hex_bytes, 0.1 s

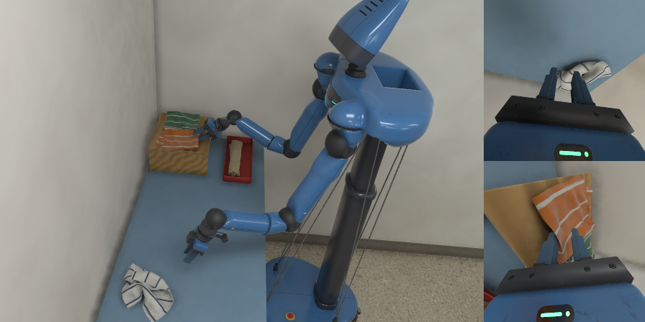R -123 1223 1867, -81 59 6, -59 -81 4, 30. L -95 1270 1110, -42 91 1, 5 3 -100, 30. Base. Camera 2245, 5 59 81, 100 -9 0

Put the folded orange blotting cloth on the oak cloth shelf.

8007EB799800800800AF9800800800800800800AEB800800800
